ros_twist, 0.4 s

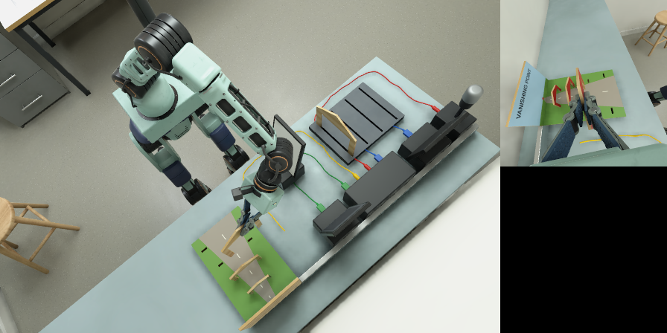R 550 -38 209, 7 -64 -77, -99 -11 1, 5. Base. Camera 830 -12 1185, -39 10 -92, 61 77 -18

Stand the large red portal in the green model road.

twist: {linear: {x: -0.017, y: -0.110, z: -0.079}, angular: {x: 0.00, y: 0.00, z: -0.23}}
gripper: {position: 0.000}
cmd_vel: {linear: {x: 0.000, y: 0.000}, angular: {z: 0.000}}
